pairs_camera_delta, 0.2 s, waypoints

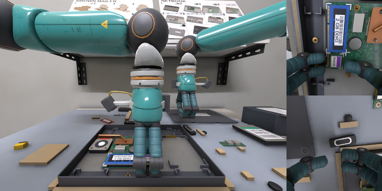R 145 76 348, 0 99 14, -5 14 -99, 20, tips 0 -19 130, 12 18 131, -12 18 131. L 8 129 198, 0 99 14, 1 -14 99, 29, tips 0 24 130, 12 -22 131, -12 -22 131. Base. Head 0 8. Camera 978, 0 -99 -14

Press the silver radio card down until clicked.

R: grip=+1 thumb thumb_x=+0 thumb_y=+0 thumb_z=+0 index index_x=+0 index_y=+0 index_z=+0 middle middle_x=+0 middle_y=+0 middle_z=+0 | L: position x=+0 y=-1 z=+0 grip=+1 thumb thumb_x=+0 thumb_y=+0 thumb_z=+0 index index_x=+0 index_y=-1 index_z=+0 middle middle_x=+0 middle_y=-1 middle_z=+0 | base forward=+0 left=+0 turn_left=+0.0
